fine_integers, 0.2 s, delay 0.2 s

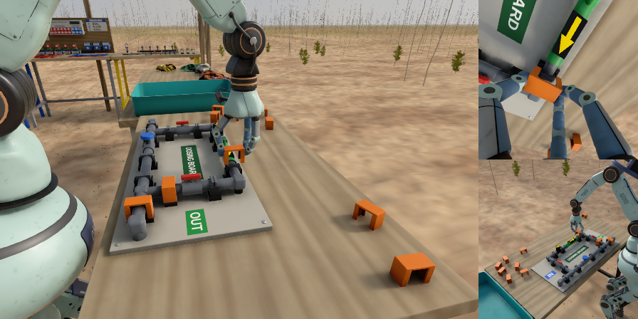R 427 -40 916, 0 0 -100, 96 -27 0, 29, tips 0 -56 146, 5 4 147, -5 4 147. Base. Camera 106 -597 1197, 44 79 -43, 87 -49 -1
42742,-4034,91634,25015,18974,31,2941,0,-5607,14614,453,394,14661,-467,385,14669,0,0,0

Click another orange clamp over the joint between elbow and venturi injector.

42520,-3986,90319,24953,18927,-30,4682,0,-1026,13341,-3618,-2152,9679,3689,-2163,9684,2,-2,0
